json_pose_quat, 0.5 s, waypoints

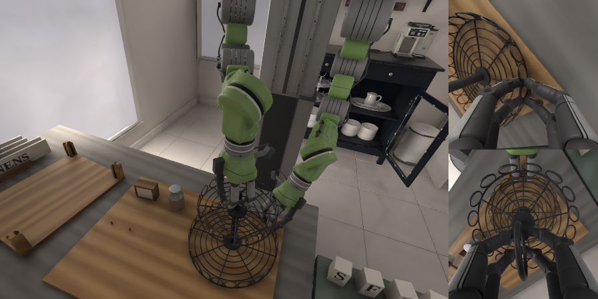R 583 -8 198, 0 -1 -100, 68 74 -1, 13, tips 18 -15 146, 18 14 146, -18 4 145, -18 -6 145. L 479 91 33, 30 -29 -91, -66 62 -42, 0, tips 18 8 146, 18 -6 146, -18 -6 146, -18 8 146. Base. Camera 946 89 614, -77 -26 -59, -36 93 6
{"right": {"position": [0.583, -0.008, 0.198], "rotation": [0.002, 0.362, 0.932, -0.006], "gripper": 0.013, "thumb": [0.018, -0.015, 0.146], "index": [0.018, 0.014, 0.146], "middle": [-0.018, 0.004, 0.145], "ring": [-0.018, -0.006, 0.145]}, "left": {"position": [0.479, 0.091, 0.033], "rotation": [0.085, -0.389, 0.896, -0.196], "gripper": 0.000, "thumb": [0.018, 0.008, 0.146], "index": [0.018, -0.006, 0.146], "middle": [-0.018, -0.006, 0.146], "ring": [-0.018, 0.008, 0.146]}, "base": [0.000, 0.000, 0.000]}

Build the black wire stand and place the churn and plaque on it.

{"right": {"position": [0.566, -0.013, 0.198], "rotation": [-0.003, 0.794, 0.607, -0.007], "gripper": 0.000, "thumb": [0.018, 0.002, 0.139], "index": [0.017, -0.011, 0.134], "middle": [-0.018, -0.019, 0.132], "ring": [-0.018, 0.017, 0.132]}, "left": {"position": [0.479, 0.091, 0.034], "rotation": [0.087, -0.389, 0.895, -0.199], "thumb": [0.018, -0.005, 0.140], "index": [0.019, 0.019, 0.131], "middle": [-0.017, 0.018, 0.131], "ring": [-0.017, -0.012, 0.136]}}
